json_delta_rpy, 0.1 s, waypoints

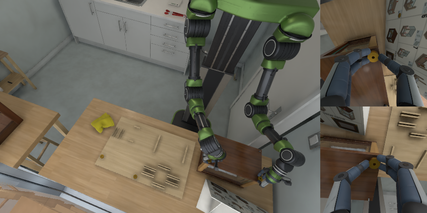R 605 99 1068, 0 0 -100, 22 -98 0, 17, tips 0 -17 144, 12 16 145, -12 17 146. L 603 389 1069, -1 1 -100, 96 -29 -1, 16, tips 0 18 144, 12 -15 145, -12 -15 145. Base. Camera 983 -137 2038, -53 -14 -83, -34 94 6

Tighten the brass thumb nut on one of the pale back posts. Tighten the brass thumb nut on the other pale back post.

{"right": {"position": {"x": -0.4, "y": -0.3, "z": 1.2}, "rotation": {"roll": -0.1, "pitch": 0.0, "yaw": -37.0}, "grip": 0.01, "thumb": {"thumb_x": 0.0, "thumb_y": 15.0, "thumb_z": -6.0}, "index": {"index_x": 0.0, "index_y": -10.0, "index_z": -3.0}, "middle": {"middle_x": 0.0, "middle_y": -11.0, "middle_z": -4.0}}, "left": {"position": {"x": 0.0, "y": 0.0, "z": 1.0}, "rotation": {"roll": -0.5, "pitch": -0.3, "yaw": -37.0}, "grip": 0.01, "thumb": {"thumb_x": 0.0, "thumb_y": -20.0, "thumb_z": -9.0}, "index": {"index_x": 0.0, "index_y": 12.1, "index_z": -4.9}, "middle": {"middle_x": 0.0, "middle_y": 13.0, "middle_z": -5.0}}, "base": {"forward": 0.1, "left": 0.0, "turn_left": 0.0}}
